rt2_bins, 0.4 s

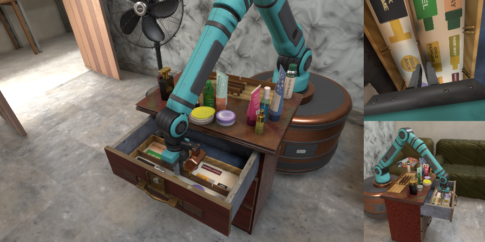R 885 49 485, 0 1 -100, -96 -29 0, 14. Camera 1217 555 1152, -47 -65 -59, -77 63 -8

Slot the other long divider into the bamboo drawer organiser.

0 128 128 148 128 128 128 223
